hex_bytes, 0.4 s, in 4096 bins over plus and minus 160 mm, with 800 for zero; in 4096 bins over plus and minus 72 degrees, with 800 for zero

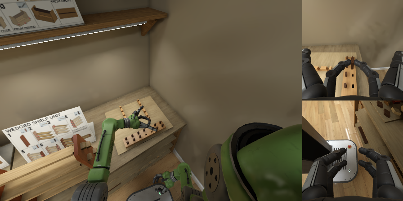R 42 1013 94, -67 71 -22, -31 0 95, 30, tips 18 -23 146, 18 23 146, -18 23 146, -18 -23 146. L -12 648 417, 82 39 42, 45 0 -89, 126, tips 18 102 130, 18 -101 130, -18 -10 146, -18 10 146. Base. Head -18 48. Camera 1656, 0 74 67, 100 0 0

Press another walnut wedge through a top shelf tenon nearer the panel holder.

800800800800800800C3E800800800800800800800800800800800800B7472038F75F8A882F000800800800800800800800800800800800800800800800800800
